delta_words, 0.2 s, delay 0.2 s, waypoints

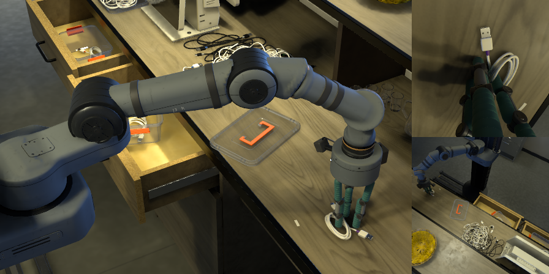R 280 1043 1014, 0 100 0, -7 0 -100, 28. Base. Camera 1235, -2 62 78, 100 3 0

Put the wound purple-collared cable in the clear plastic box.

R left 1 down 2 away 1 tipaway 0 close 27 B500501500
